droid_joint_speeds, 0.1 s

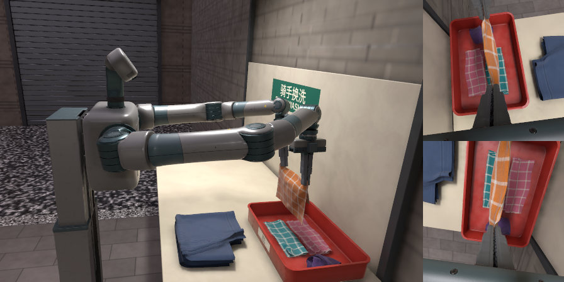R joints 99 22 -90 63 -91 102 -50, 756 -218 311, 0 -14 -99, 100 0 0, 3. L joints 92 10 -76 56 -82 86 -43, 758 -29 311, 0 -37 -93, -100 0 0, 2. Torso joints 752. Base. Camera 168 -1155 775, 21 93 -29, 98 -21 4

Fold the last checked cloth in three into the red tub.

[0.00, 0.00, 0.00, 0.00, 0.00, 0.00, 0.00, 1.00, 0.00, 0.00, 0.00, 0.00, 0.00, 0.00, 0.00, 1.00, 0.000, -0.001, -0.079, 0.00]
